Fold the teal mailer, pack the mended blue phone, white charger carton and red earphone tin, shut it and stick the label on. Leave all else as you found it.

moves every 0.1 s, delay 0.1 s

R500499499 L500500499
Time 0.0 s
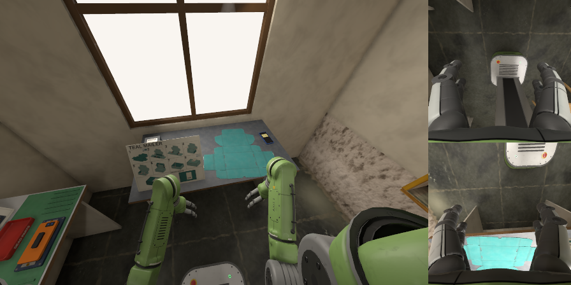C545 R558667321500600500401500485126t518426647i518574647m482574647r482426647e548631249 L459677308500600500599500515126t518574647i518426647m482426647r482574647e450635234

B501498500
B504493502
B507485503
B511477505
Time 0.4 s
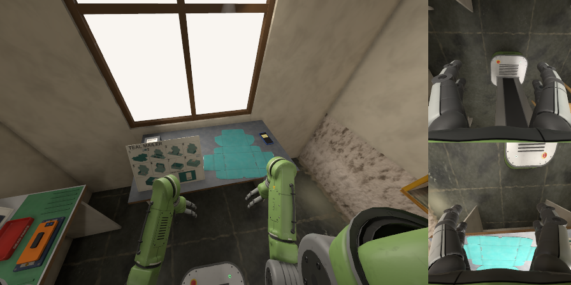C545 R559667321500600500401500485126t518426647i518574647m482574647r482426647e550631250 L460677308501600500599499515126t518574647i518426647m482426647r482574647e452635235

B515470506
B519463508
B522457509
B524452510
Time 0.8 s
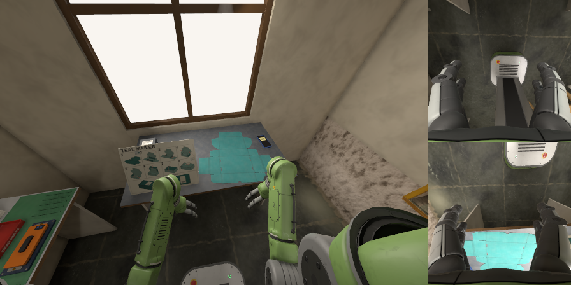C545 R559667321500600500401500485126t518426647i518574647m482574647r482426647e546631248 L459677308500600500599500515126t518574647i518426647m482426647r482574647e448635233

B526448511
B529444512
B531440512
B531438512
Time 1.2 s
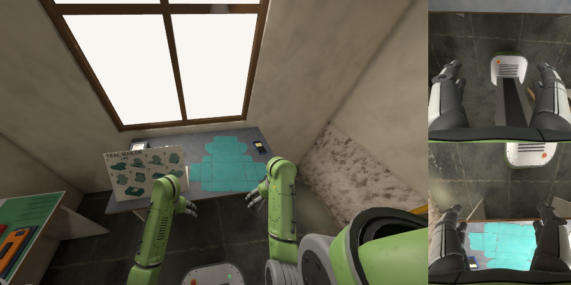C545 R558667321500600500401500485126t518426647i518574647m482574647r482426647e548631250 L459677308500600500599500515126t518574647i518426647m482426647r482574647e451635235

B532436513
L501499500 B532437514
R500500499 B532437513
B532438513
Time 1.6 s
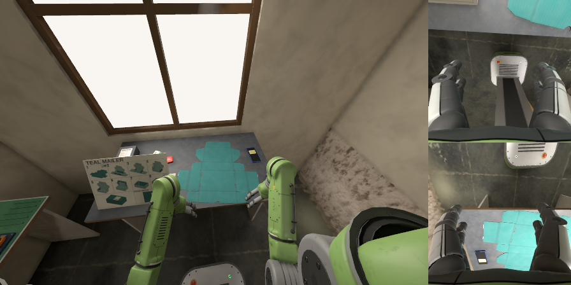C545 R558667321500600500401500485126t518426647i518574647m482574647r482426647e545631247 L459677308500600500599500515126t518574647i518426647m482426647r482574647e447635232

B530441512
B528444512
B526448511
B524452510
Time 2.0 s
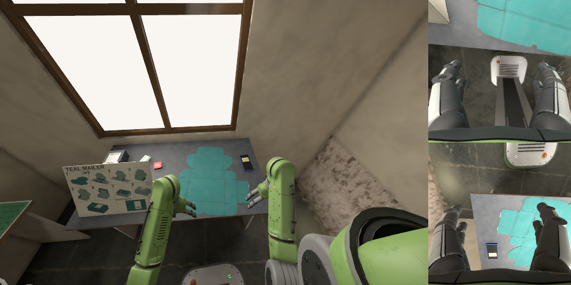C545 R558667320500600500401500485126t518426647i518574647m482574647r482426647e545631247 L459677308500600500599500515126t518574647i518426647m482426647r482574647e447635232

B521458509
B519464508
B515471506
B511478504
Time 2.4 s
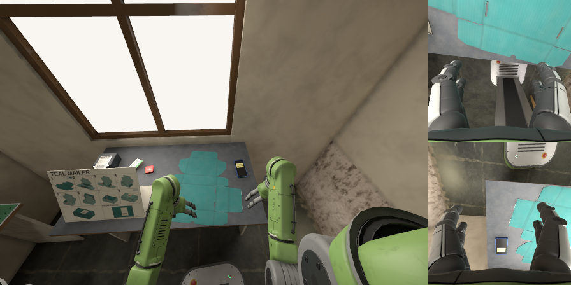C545 R558667320500600500401500485126t518426647i518574647m482574647r482426647e547631248 L458677308500600500599500515126t518574647i518426647m482426647r482574647e449635233

B507486503
B504493502
hold
hold
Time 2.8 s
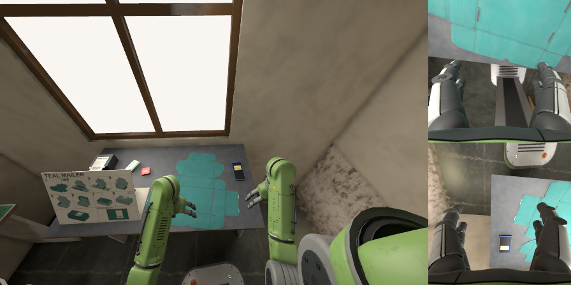C545 R558667320500600500401500485126t518426647i518574647m482574647r482426647e547631248 L459677307500600500599500515126t518574647i518426647m482426647r482574647e449635234

hold
hold
hold
hold
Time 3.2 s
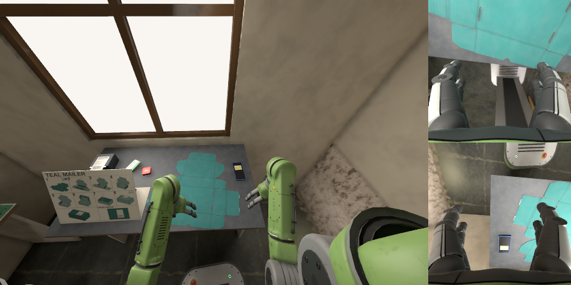C545 R558667321500600500401500485126t518426647i518574647m482574647r482426647e548631249 L459677308500600500599500515126t518574647i518426647m482426647r482574647e450635234

hold
hold
hold
hold
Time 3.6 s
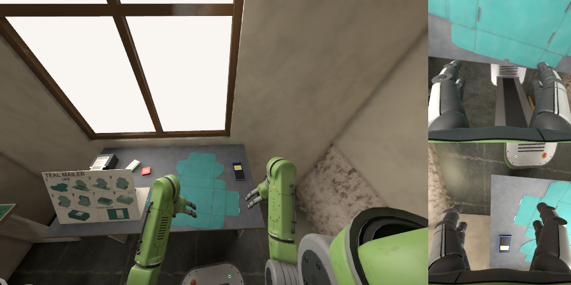C545 R558667321500600500401500485126t518426647i518574647m482574647r482426647e548631249 L459677308500600500599500515126t518574647i518426647m482426647r482574647e450635234

hold
hold
hold
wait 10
R535493516502490482500t500504500i500496500m500496500r500504500e501493509 L474495526509501513500t500496500i500504500m500504500r500496500
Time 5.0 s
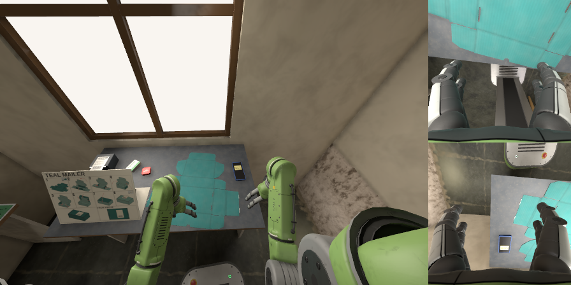C545 R560667321503600500401503484126t518426647i518574647m482574647r482427647e548631249 L458677309498600501599502515126t518574647i518426647m482426647r482574647e450635234

R564488531504481467500t500509500i500491500m500491500r500509500e502492515 L449489553517502526500t500490500i500510500m500510500r500490500
R548489525503485474500t500511500i500488500m500488500r500511500e501498511 L440479564520502531500t500488500i500512500m500512500r500488500e502504515
R517495510t500510500i500489500m500489500r500511500 L442470564521503532500t500490500i500511500m500511500r500489500
Rt500507500i500489500m500489500r500511500 L447458562521504532500t500493500i500511500m500511500r500489500
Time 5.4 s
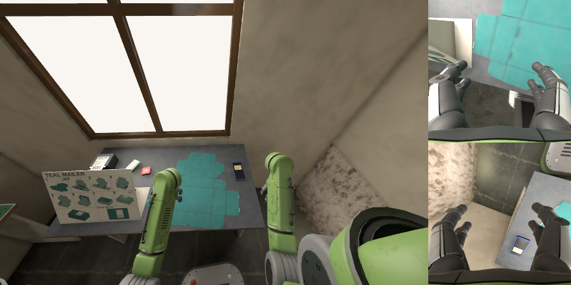C545 R577664330531595506411531468104t518439647i518560647m482560647r482440647e548629253 L432667336456585529590540517104t518560647i518440647m482440647r482560647e451635243

Rt500506500i500489500m500489500r500511500 L452449559521505532500t500495500i500511500m500511500r500489500
Rt500505500i500489500m500489500r500511500 L459440556521506532500t500495500i500511500m500511500r500489500
R505496502501498497500t500506500i500489500m500489500r500511500 L467434555521508533500t500494500i500511499m500511499r500489499
R528482519501490482500t500507500i500489495m500489495r500511496e500499502 L477429554520510534500t500493500i500511495m500511495r500489495e502504523
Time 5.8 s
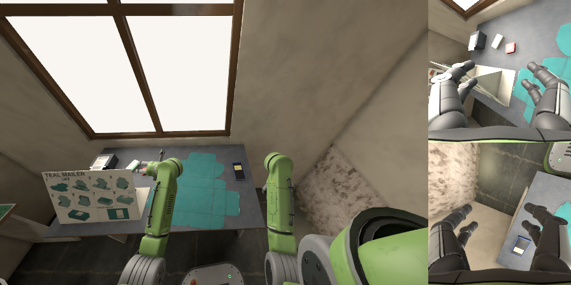C545 R578663330533594507412533467086t518446647i518548647m482548647r482452647e549629254 L416644359431552550569568524086t518554647i518452647m482452647r482548647e452636255

R552464538501482465500t500508499i500489490m500489490r500511490 L486425552519511534500t500492500i500512490m500512490r500488490
R556448549500478458500t500509499i500488485m500488485r500512485 L498424550517513534500t500491498i500513485m500513485r500487485
R548437552499477456500t500509495i500490488m500490488r500510488 L510423548515515536500t500491495i500510489m500510489r500490489
R534429551498477455500t500509491i500496493m500496493r500504493 L523428545513517537500t500491492i500503494m500503494r500497494
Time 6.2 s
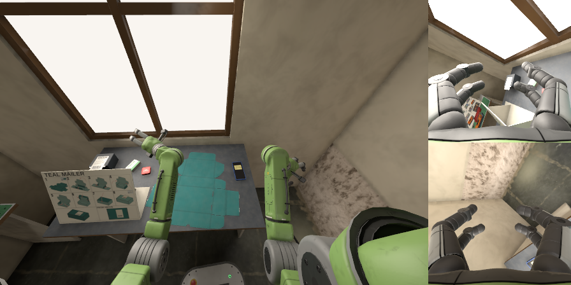C545 R602638352577559526462574444056t518458644i518531632m482531632r482469632e549628263 L415606384430496572530589534056t518541644i518469632m482469632r482531632e453634265

R521424551496477454500t500509489i500498498m500498498r500502498 L534435542511519536500t500491488i500501498m500501498r500499498
R505421552495478454500t500510491i500500499m500500499r500500499 L544447540507521536500t500489491i500502498m500502498r500498498
R491421553494479454500t500508499i500493498m500493498r500508498 L552460538504522536500t500491499i500511496m500511496r500489496
R476425553493479453500t500497503i500499500m500499500r500501500 L559478536500523535500t500502500i500501500m500501500r500499500
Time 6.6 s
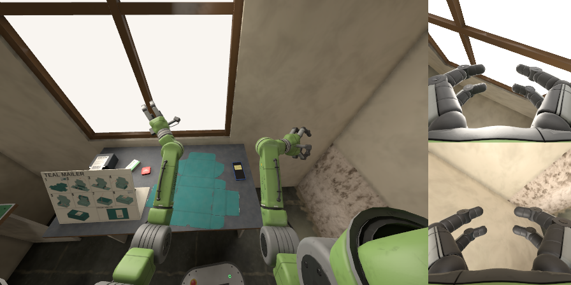C545 R603604376587506549531570436042t518469636i518528630m482528630r482472630e548627272 L435585402465462585493592538039t518530636i518475629m482475629r482525629e453632274

R463430552492479453500t500499498 L563494534495523535500t500501496i500498501m500498501r500502501
R449439550491480452500t500502494 L563513530491524535500t500500495
R438449548490480452500t500505497i500494498m500494498r500507498 L560529525487524534500r500503501
R426463546488480452500t500499499i500501500m500501500r500499500 L555548519483523533500
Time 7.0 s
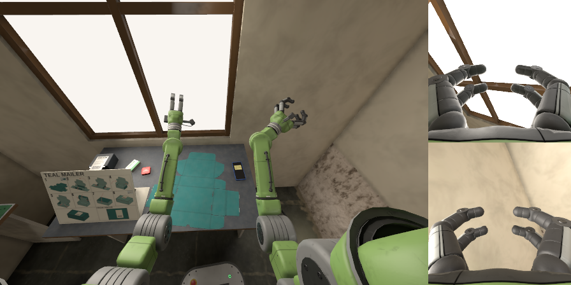C545 R584580396563467570577528443042t518470632i518528630m482528630r482472631e547626278 L460591414507467594463587533044t518531631i518471630m482471630r482529630e452629279

R419475542488480452500t500500499 L549562513480522532500
R414493537487480453500 L539575504477521530500e496484510
R412509533487481453500r500498500 L528583496474519529500e497483510
R413526526487481454500 L516588487472517529500e497486510
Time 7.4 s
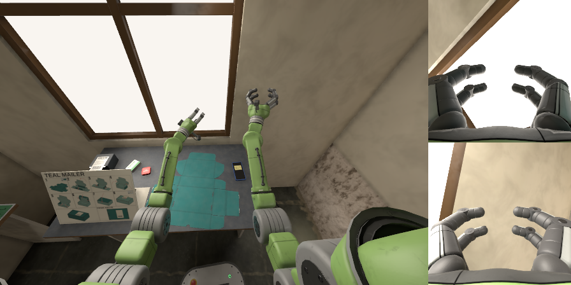C545 R542579415507456590583453470044t518470631i518530630m482530630r482470631e545626283 L480629416543515589432571521044t518530631i518471630m482471630r482530631e451624283

R416540520486480455500 L505589480471515527500e497487511
R422551512485480456500e497503508 L494586472470513526500e498491508
R429561504485480457500 L486582465470512525500
R437571495485479458500 L477576458470510524500
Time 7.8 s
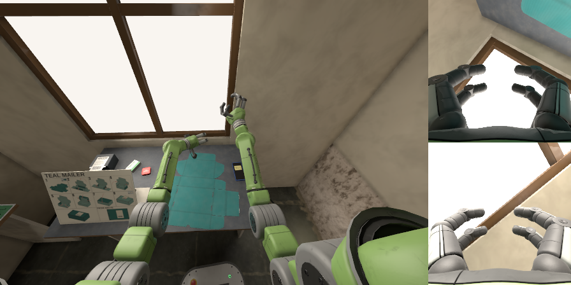C545 R512599419467481592548412499044t518470631i518530630m482530630r482470631e543628286 L478663405544559568415551510044t518530631i518471630m482471630r482530631e450621285

R446578488485479459500 L470570452470509524500
R457582480485479460500 L463562446469508525500
R467585474484479461500 L457553443469507525500
R479586467483478462500 L450543439469506526500
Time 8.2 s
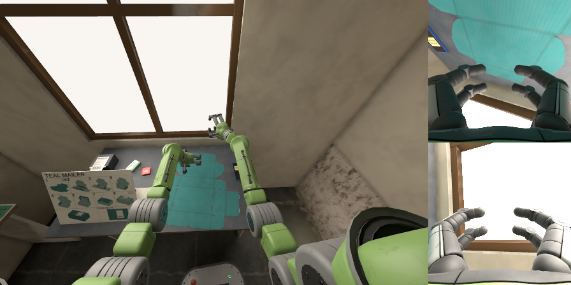C545 R492635412443527578488404525044t518470631i518530630m482530630r482470631e541628287 L462691382522593529402522505044t518530631i518471630m482471630r482530631e449619288

R489585461483477463500e498498505 L450532441470506525500e499485514
R499583455482477464500 L468517462481504516500
R509579450481477464500 L489504486492501506500
R521574444480475464500 L499500497498500502500
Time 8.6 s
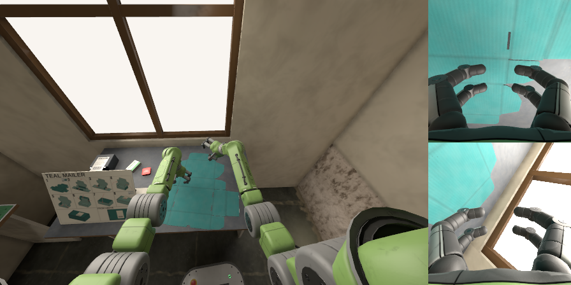C545 R492672393449572547433433532044t518470631i518530630m482530630r482470631e539629287 L447701365501600500400501507044t518530631i518471630m482471630r482530631e449616290

R531567440479474464500
R541557438478474464500
R545546441478475467500
R531526462485483478500
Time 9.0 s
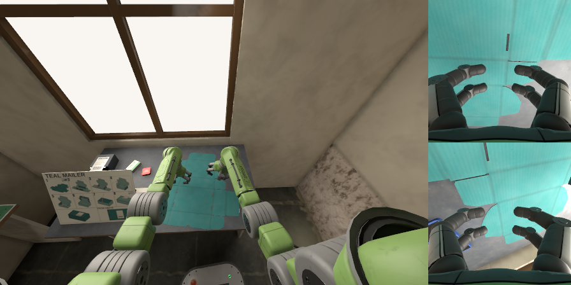C545 R510700364487599504401487509044t518470631i518530630m482530630r482470631e538628287 L447701365500600500400500508044t518530631i518471630m482471630r482530631e449616291

R512509485
Re498493507
hold
R500499499499500500500
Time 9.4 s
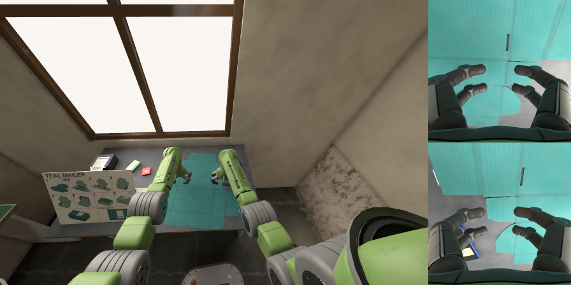C545 R512701363491600501401491507044t518470631i518530630m482530630r482470631e537627288 L447701365500600500400500508044t518530631i518471630m482471630r482530631e449616291

hold
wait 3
L500498498
R500498498
L500499498
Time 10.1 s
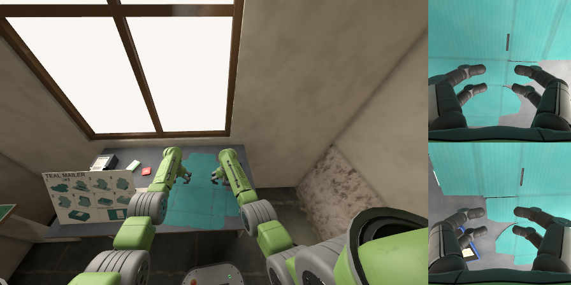C545 R512701363491600500401491507044t518470631i518530630m482530630r482470631e537627288 L447701365500600500400500507044t518530631i518471630m482471630r482530631e449616291

hold
L500499498
hold
R502505500 L503510500
R506515500500501500500 L507529502500501499500
